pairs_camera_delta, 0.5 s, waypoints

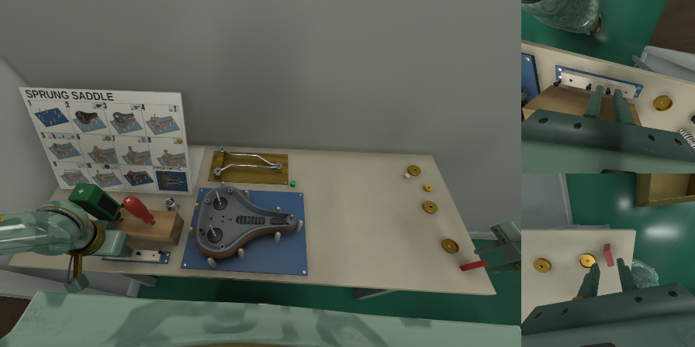R 529 201 526, 0 55 83, 17 82 -54, 32. L -346 196 565, 1 50 87, -100 -4 3, 20. Base. Camera 615, 0 -56 -83

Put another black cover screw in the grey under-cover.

R: position x=+0 y=+0 z=+0 | L: position x=+0 y=+3 z=+4 rotation rx=+0.0 ry=+0.4 rz=-0.3 grip=-14 | base forward=+0 left=+0 turn_left=+0.0
